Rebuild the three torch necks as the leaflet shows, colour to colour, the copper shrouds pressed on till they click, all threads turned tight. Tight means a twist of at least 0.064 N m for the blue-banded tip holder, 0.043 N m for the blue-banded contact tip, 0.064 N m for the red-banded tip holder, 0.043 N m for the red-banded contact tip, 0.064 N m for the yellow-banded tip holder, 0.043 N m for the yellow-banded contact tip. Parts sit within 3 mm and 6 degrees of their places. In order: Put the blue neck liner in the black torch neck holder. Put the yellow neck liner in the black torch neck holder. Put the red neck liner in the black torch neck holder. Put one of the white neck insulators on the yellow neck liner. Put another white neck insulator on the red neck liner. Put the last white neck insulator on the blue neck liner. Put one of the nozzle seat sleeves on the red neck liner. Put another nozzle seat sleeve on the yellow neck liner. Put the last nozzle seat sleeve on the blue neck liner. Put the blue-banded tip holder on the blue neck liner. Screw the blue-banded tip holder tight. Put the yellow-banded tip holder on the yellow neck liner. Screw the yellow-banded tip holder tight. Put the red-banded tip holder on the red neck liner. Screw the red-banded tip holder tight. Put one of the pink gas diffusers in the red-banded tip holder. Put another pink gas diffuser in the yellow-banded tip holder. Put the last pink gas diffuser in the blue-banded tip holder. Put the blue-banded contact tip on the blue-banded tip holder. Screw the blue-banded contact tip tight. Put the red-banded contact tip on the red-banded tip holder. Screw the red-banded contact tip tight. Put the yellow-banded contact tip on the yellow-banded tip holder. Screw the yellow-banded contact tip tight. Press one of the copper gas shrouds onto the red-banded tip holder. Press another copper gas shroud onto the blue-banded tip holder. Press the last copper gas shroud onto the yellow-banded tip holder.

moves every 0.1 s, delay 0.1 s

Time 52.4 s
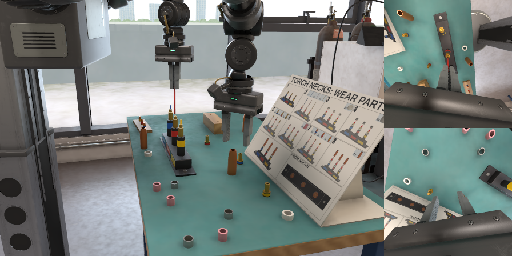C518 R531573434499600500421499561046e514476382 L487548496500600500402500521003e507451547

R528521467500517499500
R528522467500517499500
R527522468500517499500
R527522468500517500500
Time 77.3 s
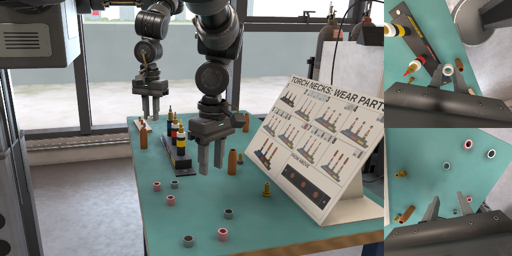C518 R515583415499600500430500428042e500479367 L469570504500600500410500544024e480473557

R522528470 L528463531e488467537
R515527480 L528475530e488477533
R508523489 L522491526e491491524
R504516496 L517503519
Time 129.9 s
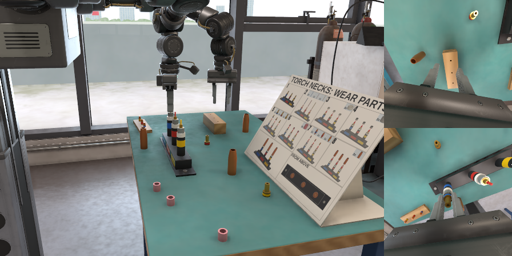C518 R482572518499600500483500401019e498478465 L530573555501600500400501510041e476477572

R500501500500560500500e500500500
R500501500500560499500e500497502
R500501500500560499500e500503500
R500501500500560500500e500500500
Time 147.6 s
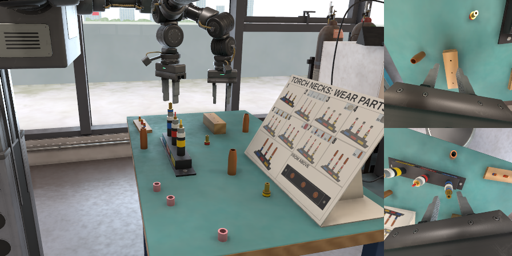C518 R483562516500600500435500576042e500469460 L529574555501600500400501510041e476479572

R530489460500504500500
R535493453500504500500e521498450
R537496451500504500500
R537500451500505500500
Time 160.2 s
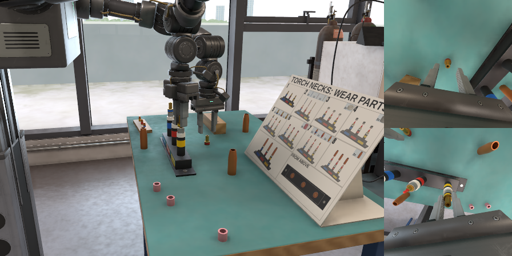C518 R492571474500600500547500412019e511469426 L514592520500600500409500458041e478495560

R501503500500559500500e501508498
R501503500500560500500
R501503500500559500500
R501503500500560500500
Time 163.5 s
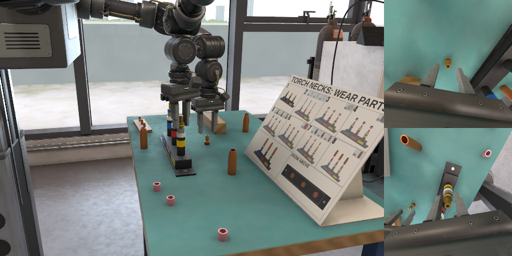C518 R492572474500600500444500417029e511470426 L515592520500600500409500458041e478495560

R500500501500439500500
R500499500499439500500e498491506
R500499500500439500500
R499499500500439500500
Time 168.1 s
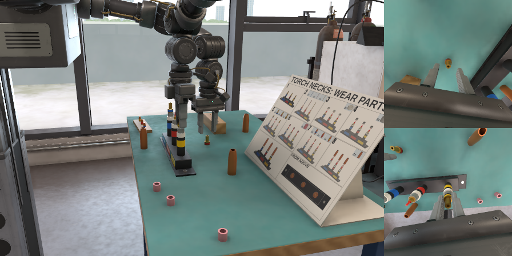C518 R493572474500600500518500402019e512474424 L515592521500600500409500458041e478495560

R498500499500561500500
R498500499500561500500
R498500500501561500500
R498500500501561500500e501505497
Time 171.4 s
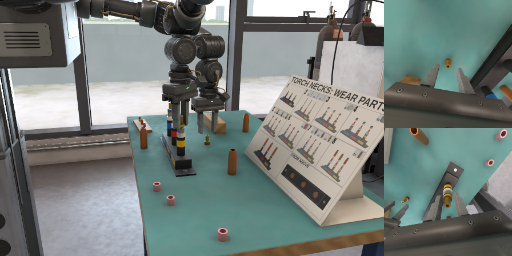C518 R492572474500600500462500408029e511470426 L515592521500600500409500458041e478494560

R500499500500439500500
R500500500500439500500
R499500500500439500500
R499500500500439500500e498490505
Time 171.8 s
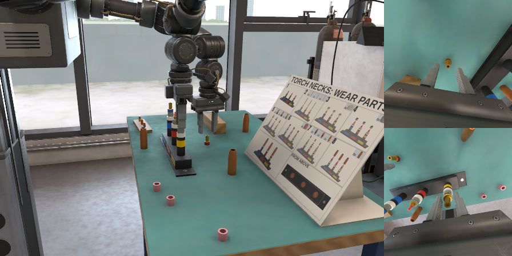C518 R492572474500600500543500410029e511467427 L515592521500600500409500458041e478494560

R500499500500439500500
R500499500500439500500
R500500500500439500500
R500500500500440500500e497491507
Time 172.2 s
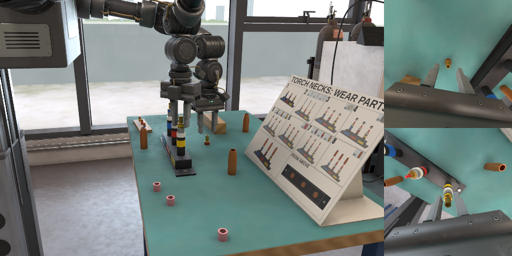C518 R492572474500600500596501471029e510464429 L515592521500600500409500458041e478494560

R500499500500439500500
R500499500500439500500e500501500
R500500500500440500500
R500500500500440500500
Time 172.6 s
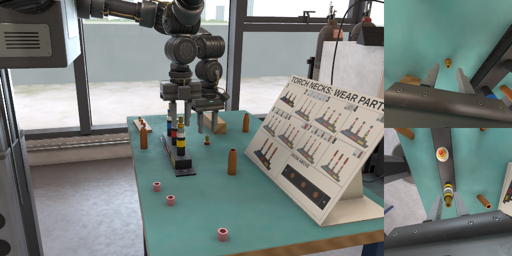C518 R492572474500600500586500551029e510462430 L515592521500600500409500458041e478494560

R500500500500439500500
R500500500499439500500
R500499500500439500500
R500499500500443500500
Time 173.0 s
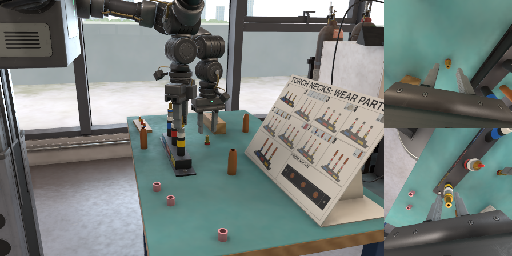C518 R492572474500600500521500598029e509460432 L515592521500600500409500458041e478494560

R500500499500462500500
R499500500500483500500e498495504
hold
hold
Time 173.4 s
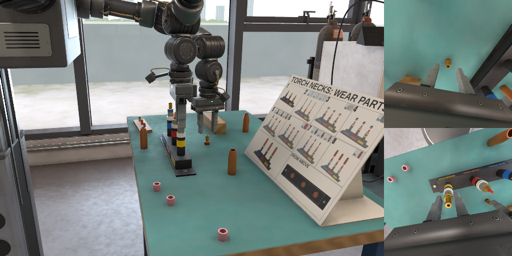C518 R492572474500600500477500597029e508458433 L515592520500600500409500458041e478495560

hold
R500500500
R500500500500500500484
hold
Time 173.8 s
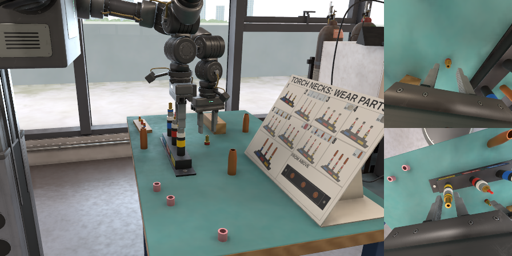C518 R492572474500600500477500597029e508458433 L515592521500600500409500458041e478495560

R500500500
hold
R500500500500504500500
R500500500500523500500
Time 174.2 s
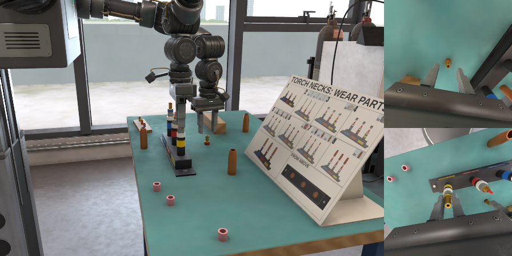C518 R492572474500600500478500598019e508458433 L515592521500600500409500458041e478495560

R500500500500545500500
R500500499500557500500
R500500499500561500500e502507496
R500500499500561500500
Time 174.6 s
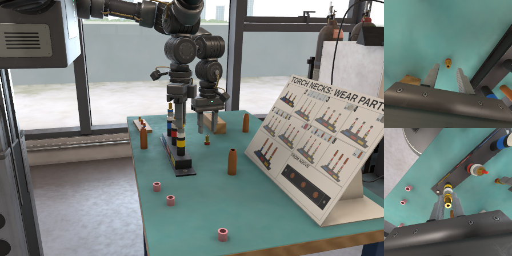C518 R492572474500600500545500590019e509461431 L515592521500600500409500458041e478494560

R500500499500561500500
R500500499500560500500
R500500499500561500500
R500500499500562500500e502507495
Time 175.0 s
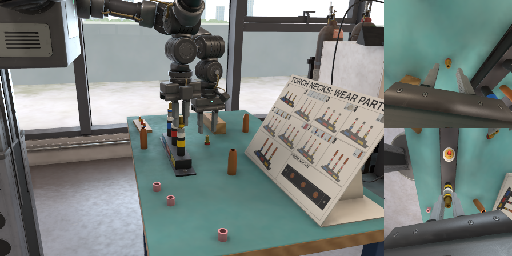C518 R492572475500600500596500527019e510465429 L515592521500600500409500458041e478494560

R499500499500561500500
R499500499500561500500
R499500499500561500500
R499500499500561500500e501507497
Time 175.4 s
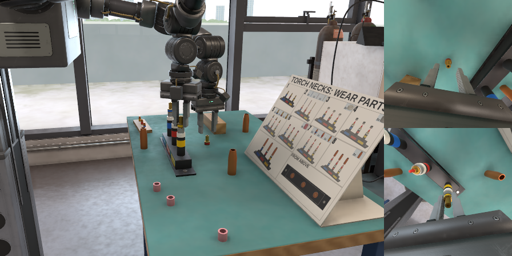C518 R492572475500600500585500447019e511468427 L515592521500600500409500458041e478494560

R499500499500560500500
R499500499500561500500
R499500499500561500500e501507496
R498500499500561500500
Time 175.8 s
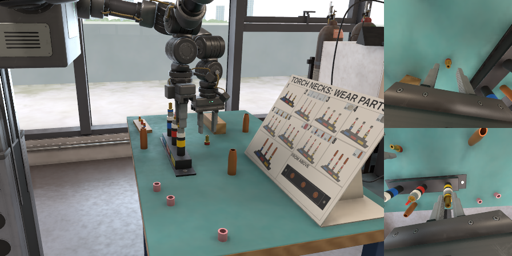C518 R493572474500600500518500402019e511471425 L515592521500600500409500458041e478495560

R498500499500560500500
R498500499500561500500
R498500499500561500500e501506497
R499500500500561500500
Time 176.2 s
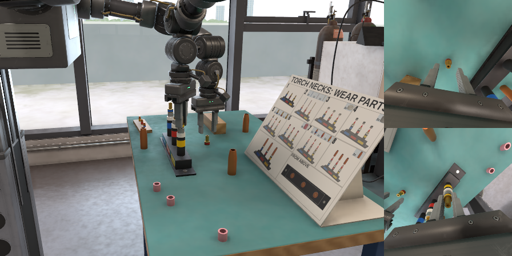C518 R493572474500600500440500420019e512474424 L515592521500600500409500458041e478495560

R499500500500561500500
R499500500500561500500
R499500500500561500500e500506498
R499500500500561499500e500502500 Le500502500
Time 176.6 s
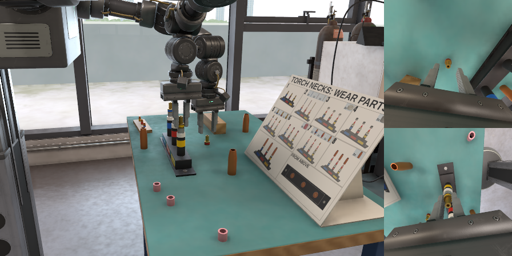C518 R492572474500600500400500490019e512477423 L515592521500600500409500458041e478494560

R499500500500560499500e500493503
R499500500500561500500
R499500500501557500500e500500499 Le500500500
R500500500501538500500
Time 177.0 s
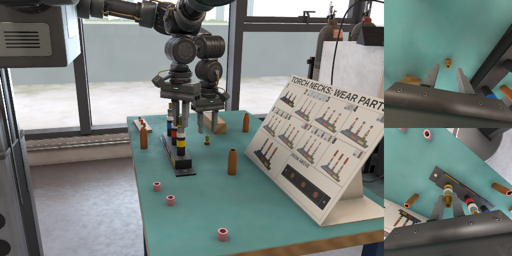C518 R492572474500600500425500566019e512476424 L515592521500600500409500458041e478495560

R500500500500516500500
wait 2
R500500500500500500500
R500500500500500500510
hold
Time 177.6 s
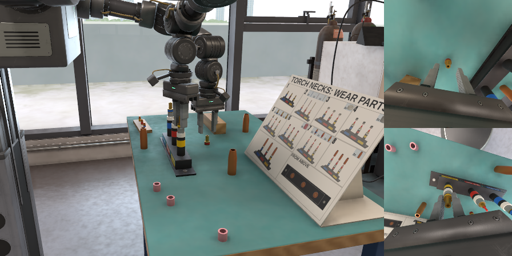C518 R492572474500600500435500576019e512477423 L515592521500600500409500458041e478495560

hold
hold
hold
hold
R500500500500488500500
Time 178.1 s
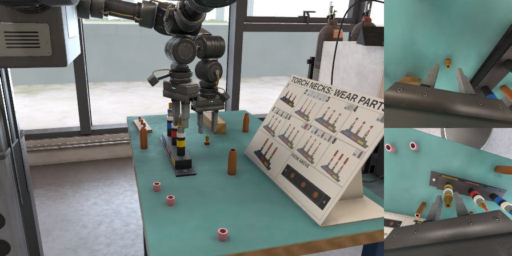C518 R492572474500600500435500576029e512477423 L515592521500600500409500458041e478495560

R500500500500467500500
R500500500500450500500
R500500500500443500500e499490504
R500500500500443500500
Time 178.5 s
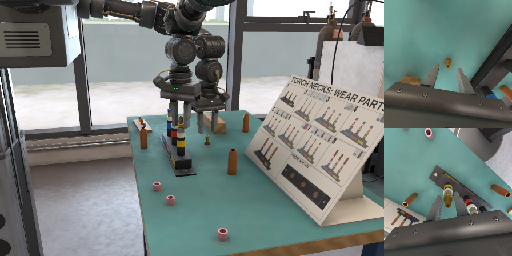C518 R492572474500600500404500528029e512475424 L515592520500600500409500458041e478495560

R499499500500442500500
R499499500500442500500
R500500500500442500500
R500500500499442500500e499491505
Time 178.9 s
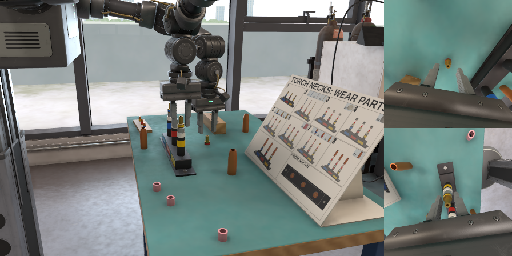C518 R492572474500600500412500452029e512472425 L515592521500600500409500458041e478495560

R500500500500442500500
R500499500500442500500
R500500500500442500500e499492503
R500500500500442500500
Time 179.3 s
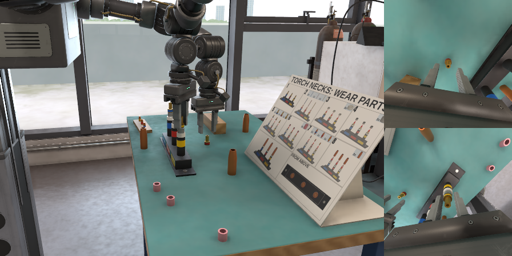C518 R492572474500600500473500404029e511469426 L515592521500600500409500458041e478495560

R500500500500442500500
R500500500500442500500
R500500500500442500500e498491505
R500500500500442500500
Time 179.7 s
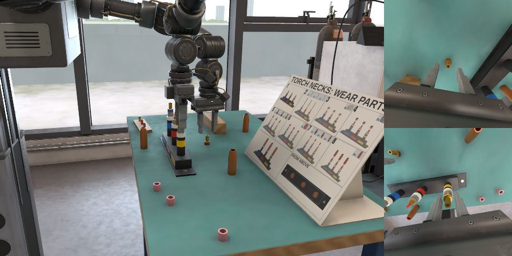C518 R492572474500600500549500413029e511466428 L515592521500600500409500458041e478495560

R500499500500442500500
R500499500500442500500
R500500500500442500500e497491507
R500500500500442500500
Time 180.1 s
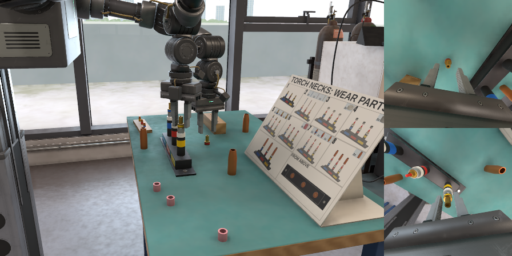C518 R492572474500600500596500473029e510463430 L515592520500600500409500458041e478495560

R500500500500441500500e500499500
R499500500500442500500
R500500500500443500500
R500500500500442500500
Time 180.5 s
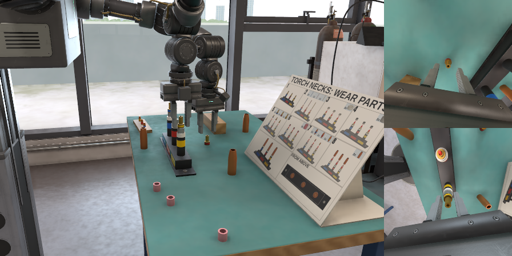C518 R492572474500600500587500550029e509462431 L515592521500600500409500458041e478495560

R500500500500442500500e500502500
R500499500500453500500e501506497
R500499500500475500500
hold
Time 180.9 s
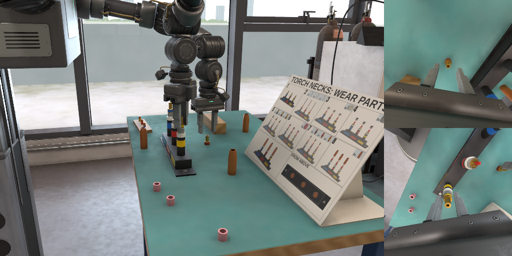C518 R493572474500600500542500591029e510463430 L515592521500600500409500458041e478495560

hold
hold
R500500500500500500484
hold
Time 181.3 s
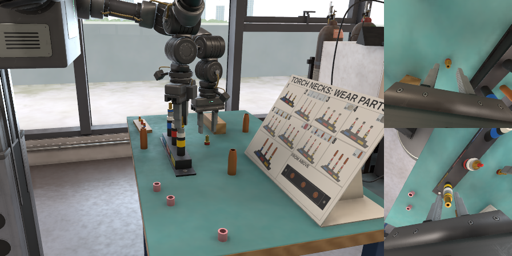C518 R492572474500600500541500591028e510463430 L515592521500600500409500458041e478495560

hold
R500500500
R500500500500504500500 L500501500
R500500500500522500500 L500505499
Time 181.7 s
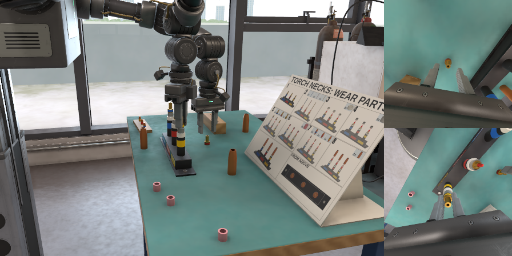C518 R492572474500600500543500590019e510463430 L515592521500600500409500458041e478495560

R500500500500543500500 L500511499
R500500500500555500500 L500517499
R500500500500558500500 L500520500
R500500500500558500500 L500518500
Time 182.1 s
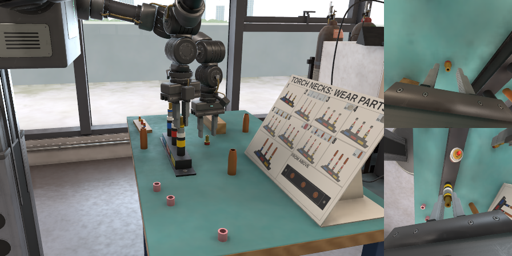C518 R492572474500600500589500545019e510466428 L515598520500600500409500458041e478499558

R500500500500558500500e502507495 L500515500
R500500500500558500500 L500510500
R500500500500558500500 L500507499
R500500500500558500500e501507496 L500504500
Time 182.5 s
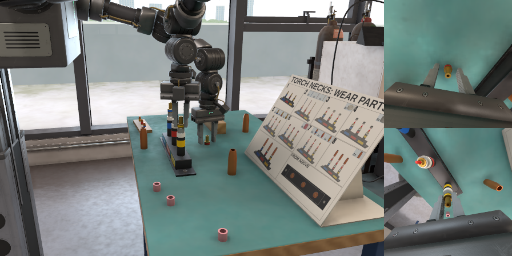C518 R492572474500600500595500468019e511470426 L515603520500600500409500458041e477502557

R500500500501558500500
R501500500500558500500
R501500500500558500500
R501501500500559499500e501507498
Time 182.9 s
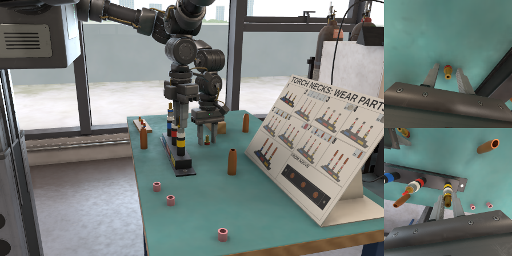C518 R492572474499600500544500410019e512473425 L515603520500600500409500458041e477503557

R501501500500558499500
R501501500500559499500
R501501500500558500500e501506497
R501501500500558500500
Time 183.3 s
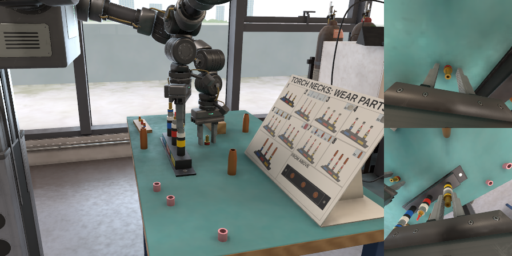C518 R492572474500600500467500406019e512476424 L515603520500600500409500458041e477503557

R501501500500558500500
R501501500500559500500e501507497
R501501500500558499500e500495502 Le500501500
R501501499500558499500e500494502
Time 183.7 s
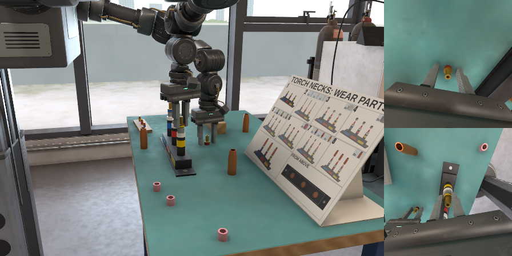C518 R493572474500600500410500457019e512477423 L515603520500600500409500458041e477503557

R500500500500558500500
R500500501501559500500e500505497
R500500501500559500504
R500501500500559499500
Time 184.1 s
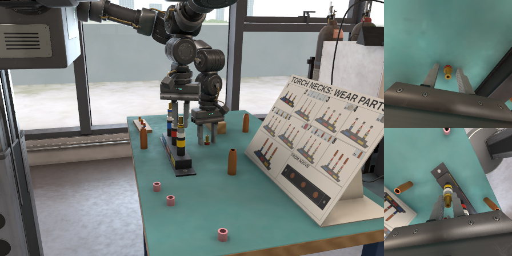C518 R492572474500600500406500534019e512478423 L515603520500600500409500458041e477503557

R500501500500556500500e501502499
R500501500500537500500
R500500500500516500500
hold
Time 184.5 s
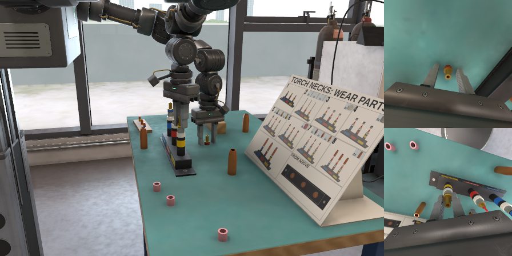C518 R492572474500600500436500576019e512478423 L515603520500600500409500458041e477503557

hold
hold
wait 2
R500500500500500500523 L500500500500500500471
hold
